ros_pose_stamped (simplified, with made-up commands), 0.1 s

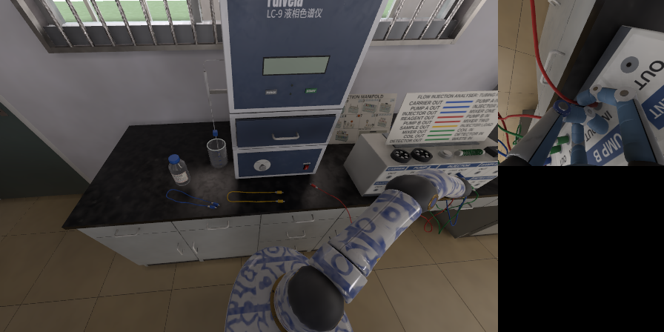R 421 -576 45, 46 -2 -89, 89 -4 46, 14, tips 0 28 103, 8 -2 126, -8 -2 126. Base. Head -5 47. Camera 18 144 748, 68 -6 -73, -9 -100 0
pose: {position: {x: 0.4208, y: -0.5757, z: 0.0450}, orientation: {x: 0.703, y: 0.670, z: 0.165, w: 0.169}}
gripper: {position: 0.0137}
thumb: {thumb_x: 0.0000, thumb_y: 0.0281, thumb_z: 0.1025}
index: {index_x: 0.0081, index_y: -0.0018, index_z: 0.1261}
middle: {middle_x: -0.0079, middle_y: -0.0019, middle_z: 0.1260}
base: {forward: 0.0000, left: 0.0000, turn_left: 0.000}
head: {pan: -0.086, tilt: 0.821}

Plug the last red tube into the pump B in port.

pose: {position: {x: 0.4256, y: -0.5748, z: 0.0454}, orientation: {x: 0.703, y: 0.670, z: 0.166, w: 0.169}}
gripper: {position: 0.0124}
thumb: {thumb_x: 0.0000, thumb_y: 0.0280, thumb_z: 0.1026}
index: {index_x: -0.0082, index_y: -0.0011, index_z: 0.1156}
middle: {middle_x: 0.0076, middle_y: -0.0001, middle_z: 0.1156}
base: {forward: 0.0001, left: 0.0000, turn_left: 0.001}
